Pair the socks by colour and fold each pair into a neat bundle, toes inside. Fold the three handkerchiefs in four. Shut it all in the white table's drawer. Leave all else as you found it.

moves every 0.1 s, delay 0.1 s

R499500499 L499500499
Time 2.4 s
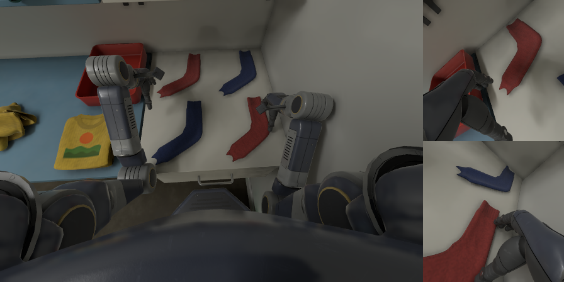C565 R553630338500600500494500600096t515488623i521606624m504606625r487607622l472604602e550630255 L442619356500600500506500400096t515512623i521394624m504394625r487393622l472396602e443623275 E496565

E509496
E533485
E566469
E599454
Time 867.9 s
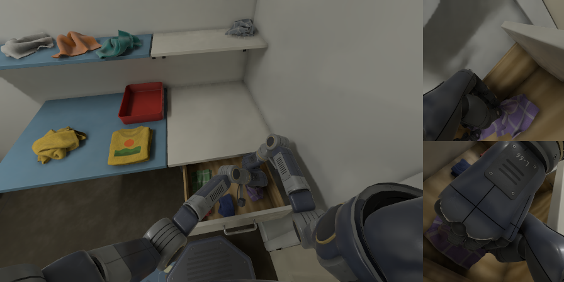C552 R550689342522597513404524484000t519544624i520559624m508552626r487550621l473552609e570633269 L554689324518597518402519495000t513467624i517453624m504454626r488453622l473451609e467630260 E490552

L497503498
hold
R499499500500500500500
hold
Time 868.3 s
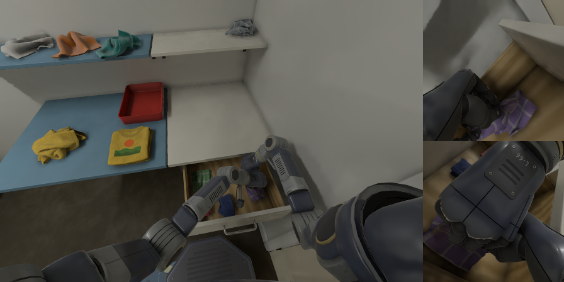C552 R549690342522597513404524484000t519544624i520559624m508552626r487550621l473552609e570634268 L553690323518597518402519495000t513467624i517453624m504454626r488453622l473451609e467630259 E490552

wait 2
R500500499
hold
L499499499
R500497499 L500496499
R500493499500500501500 L500493499500500501500
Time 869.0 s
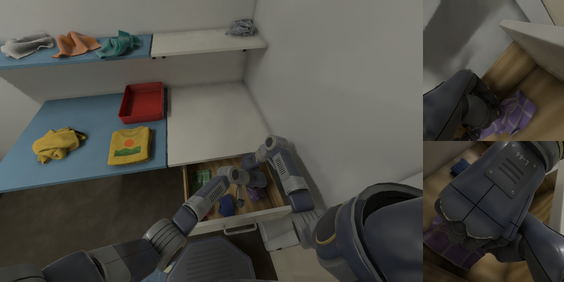C552 R549690342522597513404524484000t519544624i520559624m508552626r487550621l473552609e570633269 L553690323518597518402519495000t513467624i517453624m504454626r488453622l473451609e467630260 E490552

R500490499 L500490499
R501488499499500501500 L501488499500500501500
R501486500 L500486499500500502500
R500485500500500502500 L500484499500500502500
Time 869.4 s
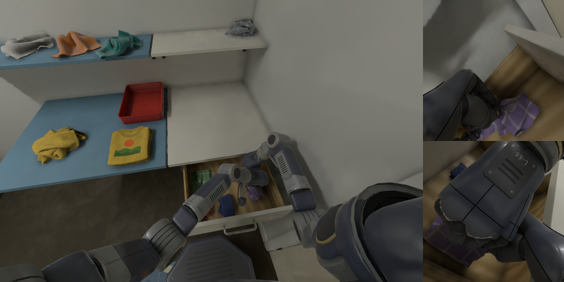C552 R550685342521597512404522483000t519544624i520559624m508552626r487550621l473552609e571633269 L554685323516597518402517495000t513467624i517453624m504454626r488453622l473451609e467630260 E490552

R500485499500500502500 L500485499500500502500
R500485499500500502500 L500485499
R500485499 L500485499500500502500
R499485499500500502500 L499485499
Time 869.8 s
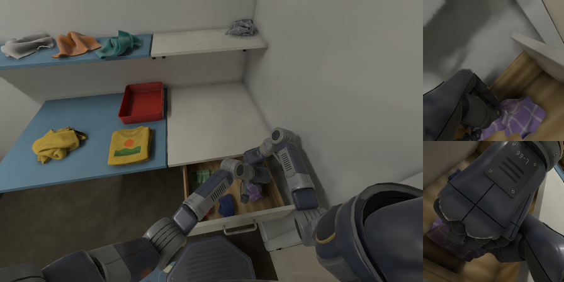C552 R550680342518598512403520483000t519544624i520559624m508552626r487550621l473552609e571633270 L554679323514597518401515495000t513467624i517453624m504454626r488453622l473451609e467630260 E490552

R498485499499500502500 L498484499500500502500
R497484499499500502500 L496485499500500503500
R495484499499500503500 L495484499500500503500
R494485499500500503500 L494484498500500503500
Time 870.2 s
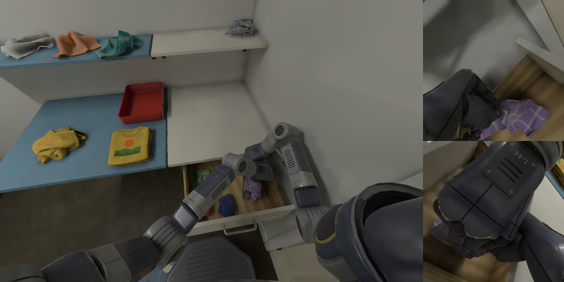C552 R549673342515598511403517483000t519544624i520559624m508552626r487550621l473552609e572632271 L553672323510598518401511495000t513467624i517453624m504454626r488453622l473451609e467630261 E490552

R493486498500500502500 L493485498500500503500
R493487498499500502500 L492487498500500502500
R492488498499500503500e505497503 L492489498500500502500e505498501
R491490498500500503500 L491491498500500503500
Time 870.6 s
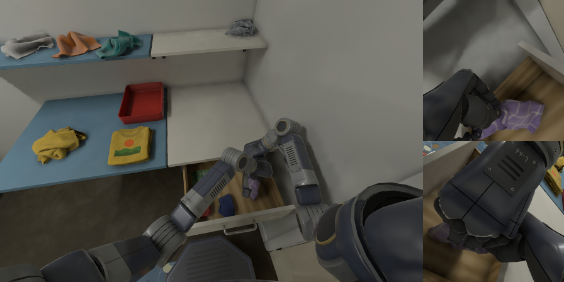C552 R546666342511599510402513483000t519544624i520559624m508552626r487550621l473552609e573631272 L550666323506598518400507495000t513467624i517453624m504454626r488453622l473451609e467629261 E490552

R490492498500500503500 L490491497500500503500
R488492497499500503500 L488492497500500503500
R486493497499500503500 L486493497499500504500
R485494497500500503500 L485494497499500504500
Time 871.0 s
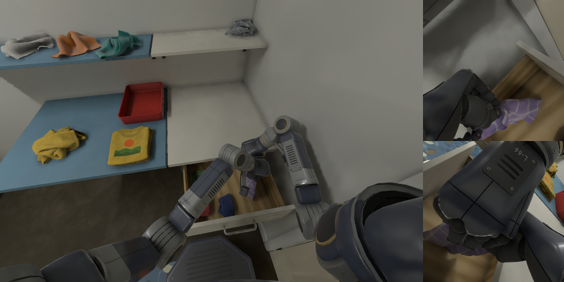C552 R541662341505599509402507483000t519544624i520559624m508552626r487550621l473552609e573631273 L545661322501598518400502495000t513467624i517453624m504454626r488453622l473451609e466630261 E490552

R484495497500500503500 L484495497500500503500
R484496497499500503500 L484497496500500503500
R484498496500500503500 L485499496500500503500
R485500496500500503500 L485500497500500503500
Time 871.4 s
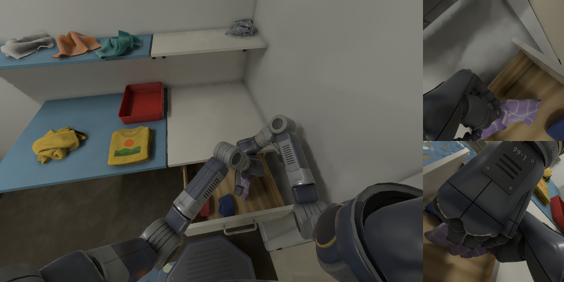C552 R534660340501600509401502483000t519544623i520559624m508552626r487550621l473552609e572631274 L538659321496598517400497495000t513467624i517453624m504454626r488453622l473451609e464631260 E490552

R485501497 L485501497500500502500
R486502497500500502500 L485502496500500502500
R486503497500500503500 L486502496500500502500
R487503497 L488503497500500502500
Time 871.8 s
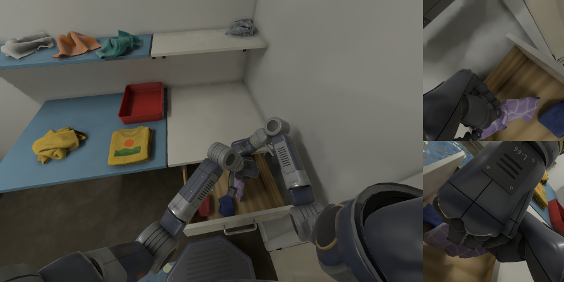C552 R528660339497600509401499483000t519544623i520559624m508553626r487550621l473552609e570632273 L532660320493598517400494495000t513467624i517453624m504454626r488453622l473451609e462632258 E490552

R490503497500500501500 L490503498500500502500
R493503498500500501500 L492503498
R496502499 L495502498
R498500499
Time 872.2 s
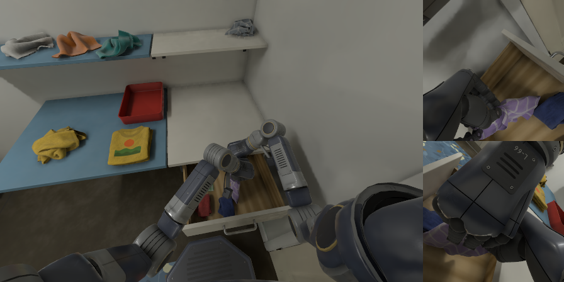C552 R524661339495600508401497483000t519544623i520559624m508553626r487550621l473552609e568633272 L528661320491598517400491495000t513467624i517453624m504454626r488453622l473451609e460633257 E490552

hold
hold
hold
hold
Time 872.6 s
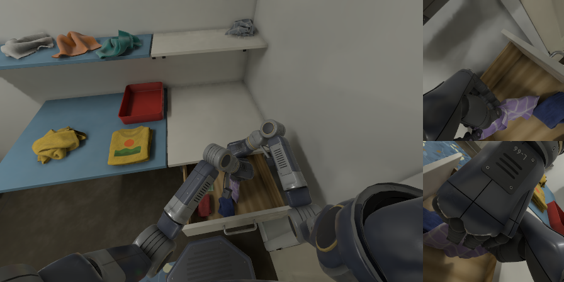C552 R524661339495600508401497483000t519544623i520559624m508553626r487550621l473552609e568633272 L528661320491598517400491495000t513467624i517453624m504454626r488453622l473451609e460633257 E490552

hold
hold
hold
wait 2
R500502499 L500502499
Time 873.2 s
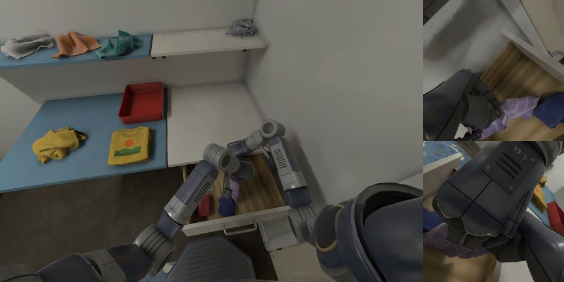C552 R524661339495600508401497483000t519544623i520559624m508553626r487550621l473552609e568633272 L528661320491598517400491495000t513467624i517453624m504454626r488453622l473451609e460633257 E490552

R500504499 L500504499
R501506499500500499500 L501506499500500499500
R501507499 L501507499
R502508499500500499500 L502507499500500499500
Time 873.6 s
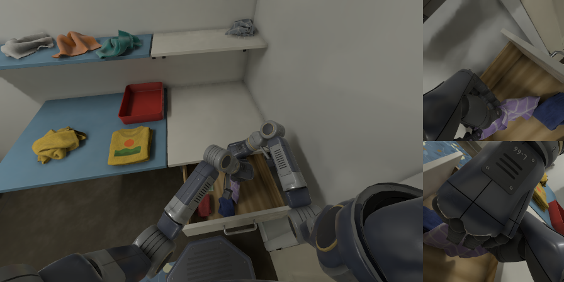C552 R525663339496600508401497483000t519544623i520559624m508553626r487550621l473552609e568633272 L529663320491598517400492495000t513467624i517453624m504454626r488453622l473451609e460633256 E490552

R503508499 L503507498500500499500
R504508499500500499500 L504507499
R505507499 L505506499501500499500
R506506499501499498500 L506505500501500498500
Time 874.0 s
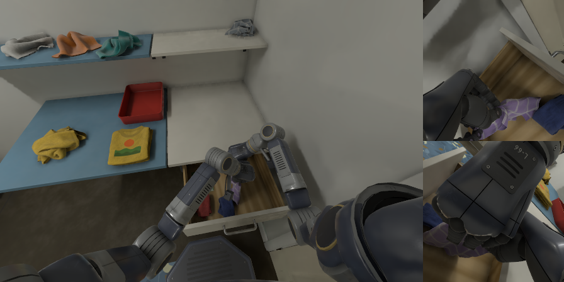C552 R526667339497600508401498483000t519544623i520559624m508553626r487550621l473552609e568634271 L530666320492598517400493495000t513467624i517453624m504454626r488453622l473451609e460634256 E490552

R506505500 L506504500
R506503500500500499500 L506503500500500498500
R507502501500501499500 L507502500
R508501501500500498500 L507501501500500499500
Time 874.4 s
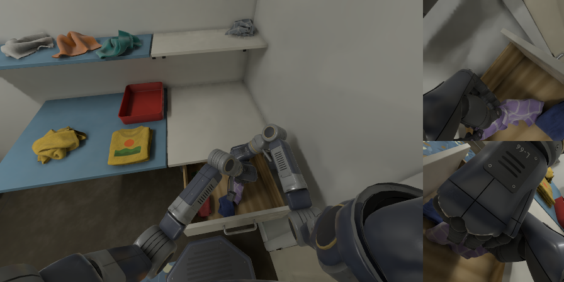C552 R530669339499600509401500483000t519544623i520559624m508553626r487550621l473552609e568634270 L534668320495598517400496495000t513467624i517453624m504454626r488453622l473451609e460633256 E490552

R509501501 L508501500500500499500
R509501500501500499500 L508501500500500498500
R508501500501500498500 L508501500
R507501501 L508501501501500498500
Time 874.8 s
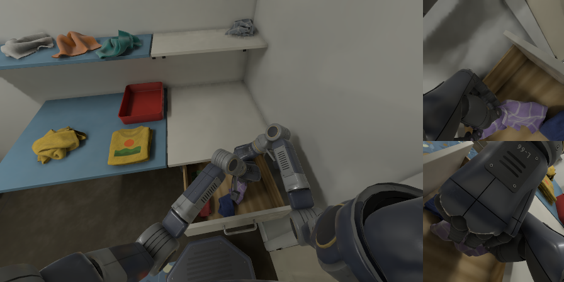C552 R533669339501600509401502483000t519544623i520559624m508553626r487550621l473552609e569633270 L537668320496599517400497495000t513467624i517453624m504454626r488453622l473451609e462632257 E490552

R508501501500500498500 L508501501501500498500
R508501501 L508502500500500498500
R508502501500500498500 L508502500500500498500
R508502500501500498500 L507502500500500498500
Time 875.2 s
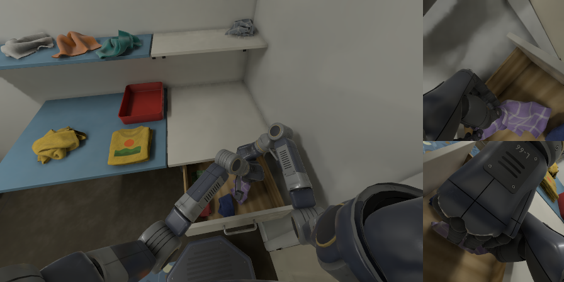C552 R538670340503600509402505483000t519544623i520559624m508553626r487550621l473552609e570633271 L542669321499599517400500495000t513467624i517453624m504454626r488453622l473451609e463632259 E490552

R508502500501500498500 L507502501
R507502500500500498500 L507503500501500498500
R507503501500500498500 L507503500501500498500
R506504501500500498500e507498501 L507504500500500498500
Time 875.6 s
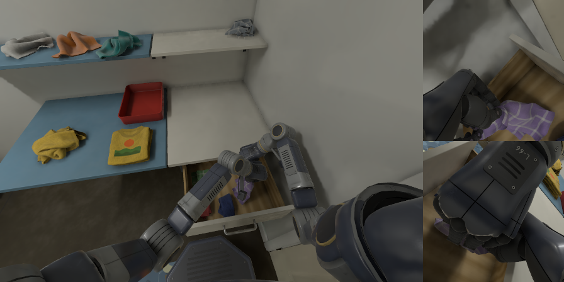C552 R542671341506599510402508483000t519544623i520559624m508553626r487550621l473552609e570633271 L546670322502598518400503495000t513467624i517453624m504454626r488453622l473451609e465631259 E490552

R506504500501500498500 L506504500500500498500
R507504500501500498500 L506504500500500498500
R506505500 L506505500500500498500
R505506500500500498500 L506506501
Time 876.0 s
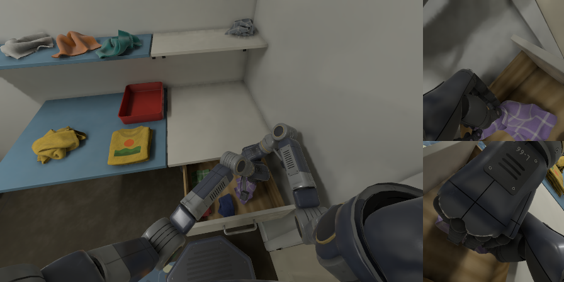C552 R544672341509599510402510483000t519544623i520559624m508553626r487550621l473552609e572632270 L548671322504598517400505496000t513467624i517453624m504454626r488453622l473451609e466630260 E490552

R505506500 L505507500500500498500
R505506500501500499500 L504506500
R504505500501500499500 L503506499501499498500
R503505500500500498500 L503505499
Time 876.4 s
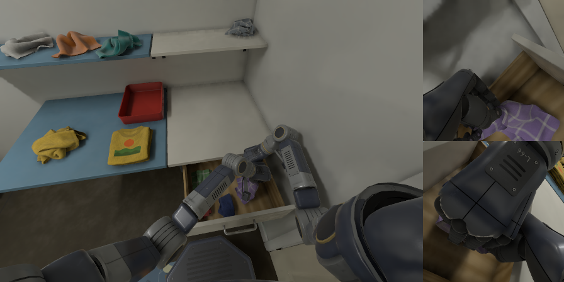C552 R548675342511599511402512483000t519544623i520559624m508552626r487550621l473552609e572632270 L552674323507598517400508495000t513467624i517453624m504454626r488453622l473451609e467630261 E490552

R502504500 L502504499500500499500
L501502500
R500500499
hold
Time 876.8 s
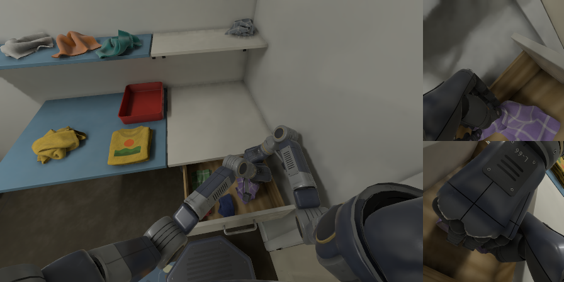C552 R548677342512599511402514483000t519544623i520559624m508553626r487550621l473552609e572632270 L553676323508598518401509495000t513467624i517453624m504454626r488453622l473451609e467629261 E490552

hold
hold
R497497499500500501500 L497497498500500501500
R496493499 L495493498500500502500
R494490498500500502500 L494491498500500503500
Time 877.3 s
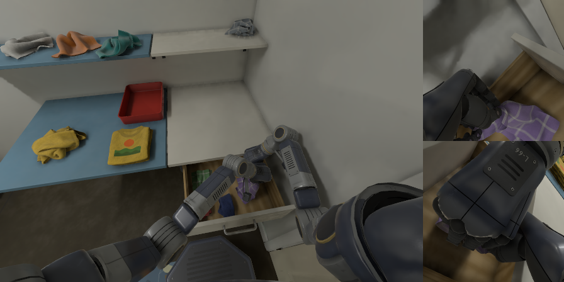C552 R548676342511599511402513483000t519544623i520559624m508553626r487550621l473552609e572632270 L552675323507598518400508495000t513467624i517453624m504454626r488453622l473451609e467629261 E490552

R493489498499500503500 L493489498500500503500
R491487498499500504500 L491487498500500503500
R490486498500500504500 L490487498500500504500
R489487498500500504500 L489488498500500504500
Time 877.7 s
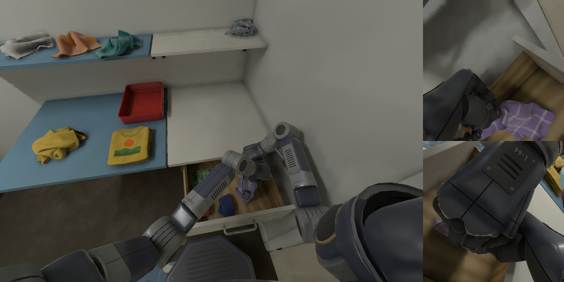C552 R545670342506599510402508483000t519544623i520559624m508553626r487550621l473552609e572632271 L549670323502598518400503495000t513467624i517453624m504454626r488453622l473451609e467630261 E490552

R489488498499500504500 L489488498499500504500
R488489498499500503500 L488489498499500504500
R487490498499500503500 L487490498500500504500
R486490498500500504500 L486491498500500504500
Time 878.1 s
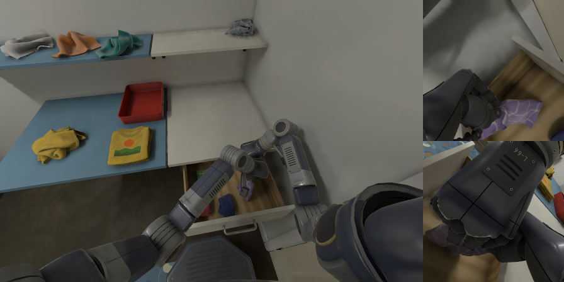C552 R540665341501600509401503483000t519544623i520559624m508553626r487550621l473552609e572632272 L544665322496598517400497495000t513467624i517453624m504454626r488453622l473451609e466630262 E490552

R486490499500500504500 L486491498500500504500
R486491499499500504500 L486491498500500504500
R486491499499500504500 L485491499500500504500
R486490499500500504500 L485491500500500503500
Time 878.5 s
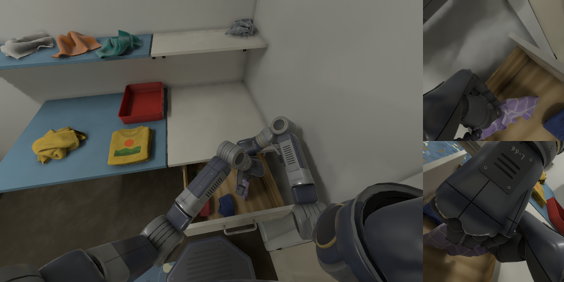C552 R534661341495600508401496483000t519544623i520559624m508553626r487550621l473552609e571632273 L538661322490598517401491495000t513467624i517453624m504454626r488453622l473451609e465630262 E490552

R486490499500500503500 L486490499500500503500e504497502
R486490500499500503500 L487490499500500503500
R486490500499500503500 L487490499500500503500
R487490500499500502500 L486490500499500503500
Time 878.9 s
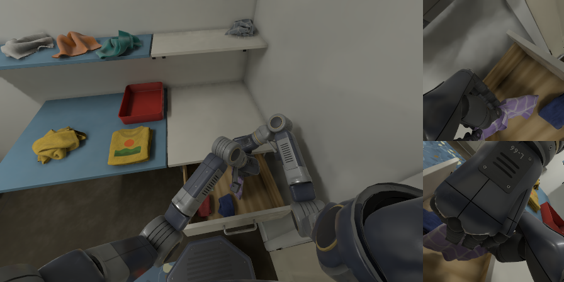C552 R527656341490599507402491483000t519544623i520559624m508553626r487550621l473552609e570631275 L532656322486598517401486495000t513467624i517453624m504454626r488453622l473451609e464630262 E490552

R487489500499500502500 L487489501499500503500
R488489501499499502500 L488489501500500502500
R489491501499499502500 L489491500500500502500
R491493500499500502500 L491493500500500502500
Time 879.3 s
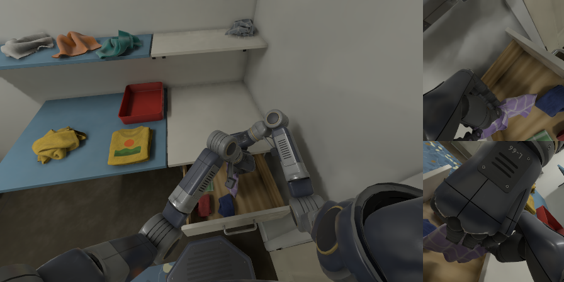C552 R522652342487599505402488483000t519544623i520559624m508553626r487550621l473552609e570630278 L526652323482597516402483495000t513467624i517453624m504454626r488453622l473451609e464630263 E490552

R493495500 L493494500
R496497499 L496497499500500501500
hold
hold
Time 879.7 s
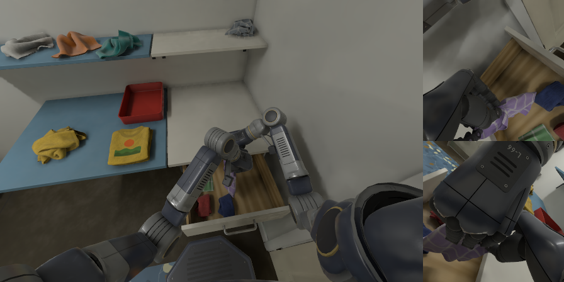C552 R520650342485599504402486483000t519544623i520559624m508553626r487550621l473552609e569630280 L524650323481597516402481495000t513467624i517453624m504454626r488453622l473451609e464629264 E490552

hold
L499500499
hold
hold
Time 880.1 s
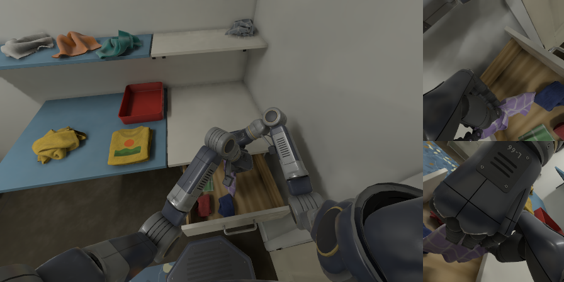C552 R520650342485599504402486483000t519544623i520559624m508553626r487550621l473552609e569630280 L524650323480597516402481495000t513467624i517453624m504454626r488453622l473451609e464629264 E490552

R499498499 L499499499
R499494499e504493500 L499494499e503492502
R499487499e504486499 L499487499e503485501
R499481499e502481499 L499481499e503479502
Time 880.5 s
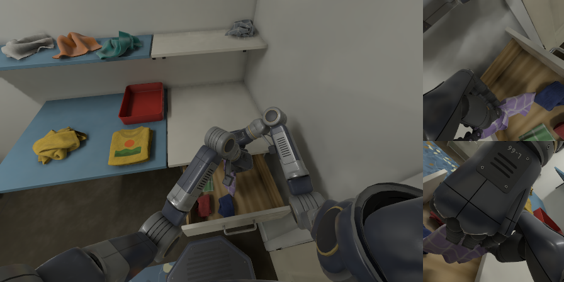C552 R520649342485599504402486483000t519544623i520559624m508553626r487550621l473552609e570629280 L524648323480597516402481495000t513467624i517453624m504454626r488453622l473451609e464629264 E490552

R499476499e501479500 L499477498e503477503
R499475499e502478501 L499475499e503476503
R499477499e502479500 L499477499e503477503
R499479499e502480499 L499479499e503478502
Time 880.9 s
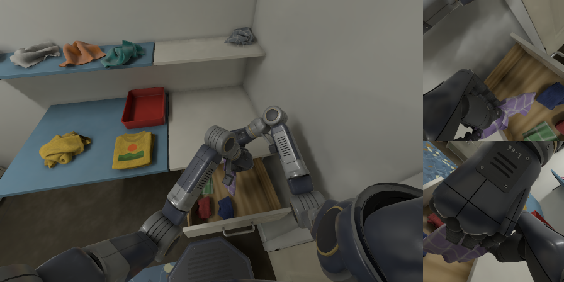C552 R521642343485599504402486483000t519544623i520559624m508553626r487550621l473552609e572624282 L525642325480597516402481496000t513467624i517453624m504454626r488453622l473451609e466624266 E490552

R499480499e501480499 L499480499e503478502
R499481499e501480499 L499481499e503478502
R499481499e501480499 L499481498e502478502
R499480499e502480499 L499481498e502478502
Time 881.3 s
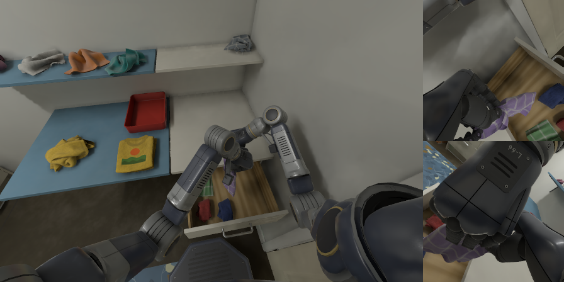C552 R520647347485599504403486482000t519544623i520559624m508553626r487550621l473552609e571628286 L524647328480597516402481494000t513467624i517453624m504454626r488453622l473451609e465628269 E490552

R499480499e502480499 L499480499e503478502
R499480499e502480499 L499480499e503478502
R499481499e501480498 L499481499e503478502
R499483499e501480498 L499483499e502479501
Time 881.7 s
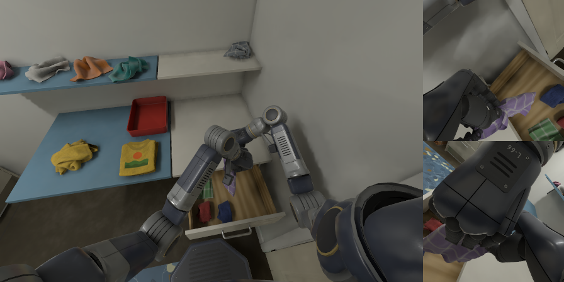C552 R521641343485599504402486484000t519544623i520559624m508553626r487550621l473552609e571623281 L525641324480597516402481496000t513467624i517453624m504454626r488453622l473451609e465623266 E490552

R499488499e501483496 L499488498e502481500
Re501491497 L499495498e502489500
hold
R499500499
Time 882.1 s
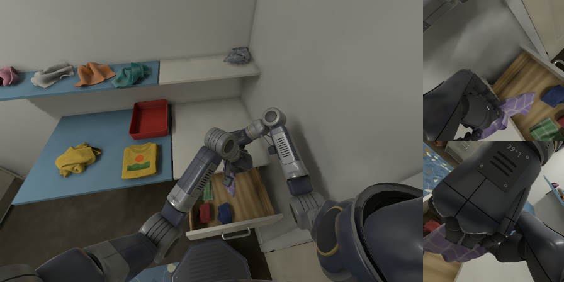C553 R520641342485599504402486483000t519544623i520559624m508553626r487550621l473552609e570620280 L524641323480597516402481496000t513467624i517453624m504454626r488453622l473451609e464620264 E490552

hold
L499499499
hold
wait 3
B505501500
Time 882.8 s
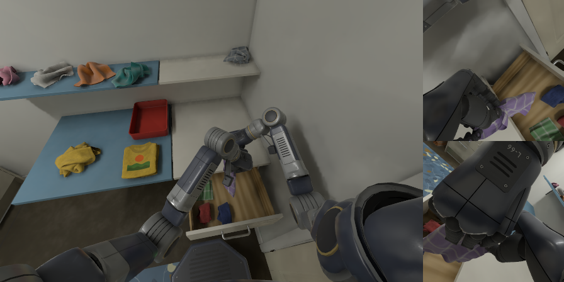C553 R520640342485599504402486483000t519544623i520559624m508553626r487550621l473552609e570620280 L524640323480597516402481496000t513467624i517453624m504454626r488453622l473451609e464620264 E490552

B514503500
B525506500
B535509500
B543511500
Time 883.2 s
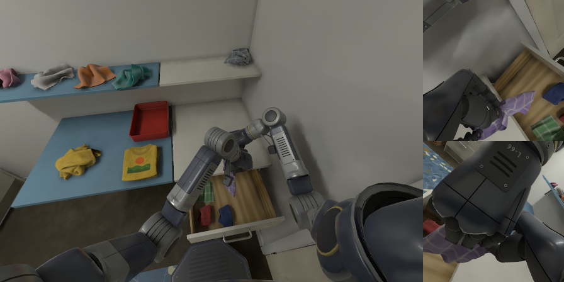C552 R520644347485599505402486483000t519544623i520559624m508553626r487550621l473552609e570624285 L525644328480597517402481495000t513467624i517453624m504454626r488453622l473451609e464624269 E490552

B549512500
B551513501
B549512501
B545511500
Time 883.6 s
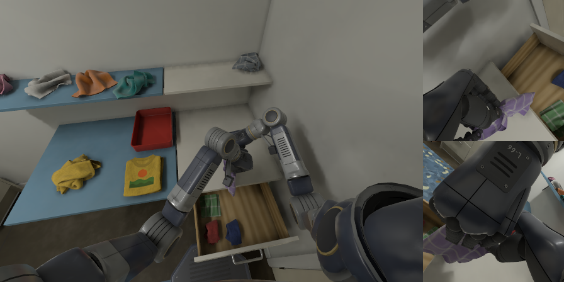C552 R520644347486599504403487482000t519544623i520559624m508553626r487550621l473552609e572624285 L524644329480597516402481494000t513467624i517453624m504454626r488453622l473451609e466623268 E490552

B539509500
B531508500
B522505500
B511503500
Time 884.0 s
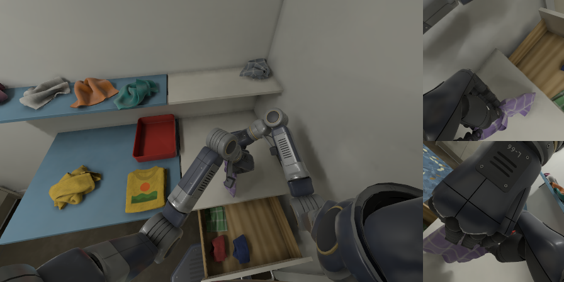C552 R521645344485599504402486483000t519544623i520559624m508553626r487550621l473552609e571625280 L525645325480597516402481495000t513467624i517453624m504454626r488453622l473451609e465624265 E490552

hold
R501498496
hold
hold
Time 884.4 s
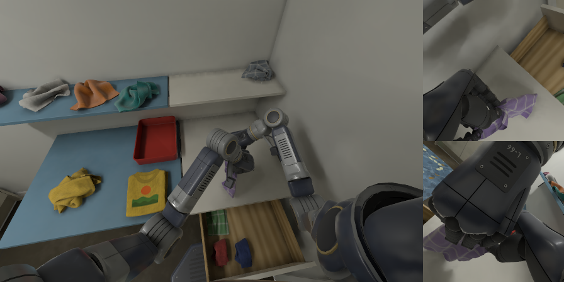C553 R522643341485599504402486483000t519544623i520559624m508553626r487550621l473552609e573624277 L526643322480597516402481496000t513467624i517453624m504454626r488453622l473451609e467623263 E490552

R497501502500500500500
hold
R499499498
hold
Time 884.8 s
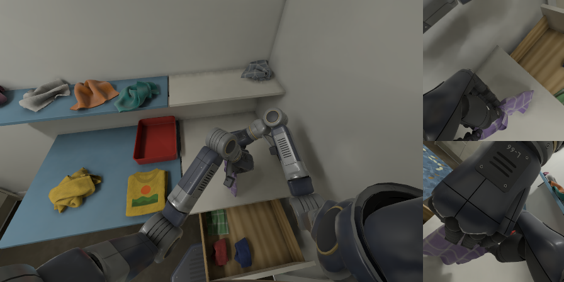C552 R522644342485599504402486483000t519544623i520559624m508553626r487550621l473552609e572623278 L526643323480597516402481496000t513467624i517453624m504454626r488453622l473451609e466623263 E490552

hold
hold
hold
hold
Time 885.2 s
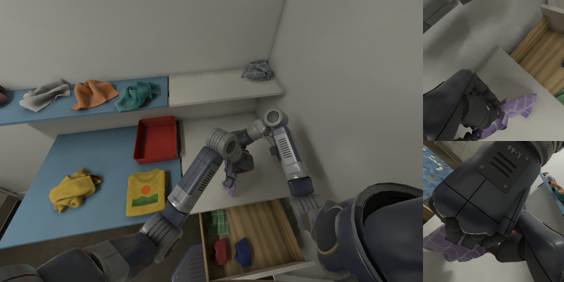C552 R522643342485599505402486483000t519544623i520559624m508553626r487550621l473552609e572624278 L526643323480597516402481496000t513467624i517453624m504454626r488453622l473451609e466623264 E490552

hold
hold
hold
hold
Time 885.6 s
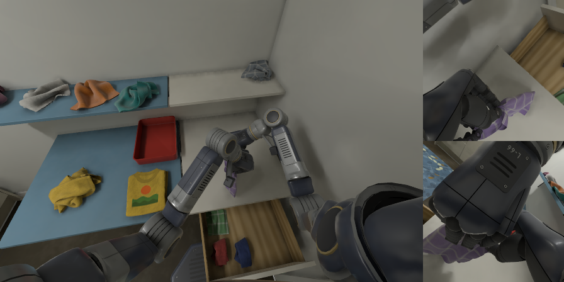C552 R522643342485599505402486483000t519544623i520559624m508553626r487550621l473552609e572623278 L526643323480597516402481496000t513467624i517453624m504454626r488453622l473451609e466623263 E490552

hold
hold
hold
hold
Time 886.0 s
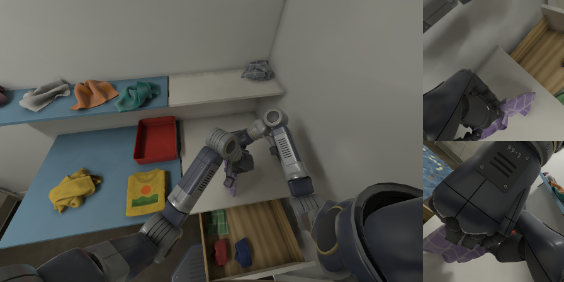C552 R522643342485599505402486483000t519544623i520559624m508553626r487550621l473552609e572623278 L526643323480597516402481496000t513467624i517453624m504454626r488453622l473451609e466623263 E490552

hold
R505500500 L504500501
R511500503500501500500 L510500503500501500500
R515500505500502500500 L515500504500502500500
